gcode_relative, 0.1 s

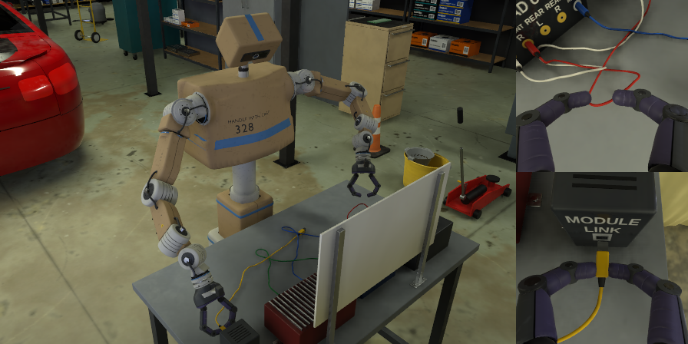R 547 -480 33, 62 1 -79, 2 -100 0, 8, tips 0 -12 130, 0 12 130. L 385 311 101, 48 -40 -78, -64 -77 0, 22, tips 0 19 130, 0 -19 131. Base. Camera 1333 -968 1054, -69 54 -48, 62 79 -1

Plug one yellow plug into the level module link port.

T1 G91 G1 X1.2 Y0.2 Z-0.1 A0.0 B0.0 C0.0 S0.0
T2 G91 G1 X0.0 Y0.0 Z0.0 A0.0 B0.0 C0.0 S22.0
